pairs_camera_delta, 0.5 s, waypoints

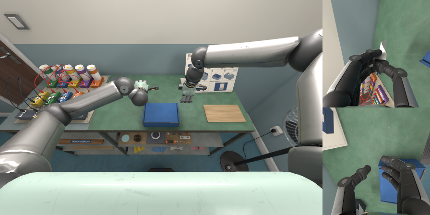R 154 -67 702, 0 40 92, -1 92 -40, 25, tips 0 -22 145, 23 20 146, 0 20 146, -23 20 146. L -122 -138 693, -11 -41 91, 9 90 42, 0, tips 0 5 143, 23 3 143, 0 -8 147, -23 -1 143. Base. Head 0 54. Camera 681, 0 -58 -82

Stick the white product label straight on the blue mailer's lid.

R: position x=+0 y=+0 z=+0 grip=+1 thumb thumb_x=+0 thumb_y=+0 thumb_z=+0 index index_x=+0 index_y=+0 index_z=+0 middle middle_x=+0 middle_y=-1 middle_z=+0 ring ring_x=+0 ring_y=+0 ring_z=+0 | L: position x=+90 y=+54 z=-35 rotation rx=+1.7 ry=+2.7 rz=+4.6 thumb thumb_x=+0 thumb_y=-6 thumb_z=-3 index index_x=+0 index_y=+0 index_z=+0 middle middle_x=+0 middle_y=+15 middle_z=-7 ring ring_x=+0 ring_y=+0 ring_z=+0 | base forward=+0 left=+0 turn_left=+0.0
